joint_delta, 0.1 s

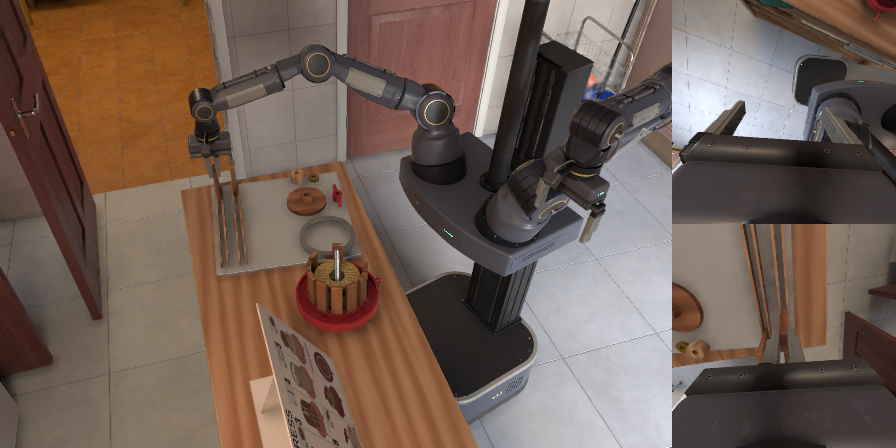R joints 23 58 6 40 -24 76 -86, 620 -450 148, 1 0 -100, 94 -34 1, 10. L joints -4 -33 -10 110 -25 100 -9, 180 359 405, 0 0 -100, 0 -100 0, 110. Torso joints 531. Base. Camera 1014 874 1233, -37 -62 -69, -85 52 0

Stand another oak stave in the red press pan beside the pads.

R478455499566500497527490 B500500500
